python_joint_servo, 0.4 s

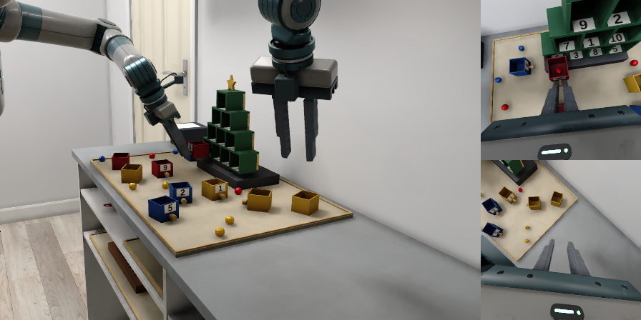R joints -29 138 -8 113 -31 20 -40, 562 -439 207, 31 22 -93, 58 -82 0, 34. L joints 84 33 -106 123 -135 80 99, 587 115 71, 49 0 -87, 0 -100 0, 11. Torso joints 699. Base. Camera 85 -1043 395, 49 83 -26, 86 -50 3
right.servo_j([-0.501, 2.414, -0.142, 1.977, -0.542, 0.347, -0.692])
right.gripper.move(0.034)
left.servo_j([1.465, 0.570, -1.855, 2.153, -2.359, 1.392, 1.732])
left.gripper.move(0.011)
torso.move(0.699)
base.move(0.000, 0.000, 0.000)

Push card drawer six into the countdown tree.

right.servo_j([-0.500, 2.415, -0.143, 1.977, -0.542, 0.348, -0.692])
left.servo_j([1.490, 0.552, -1.855, 2.012, -2.310, 1.301, 1.638])
left.gripper.move(0.000)
base.move(0.000, 0.000, -0.001)
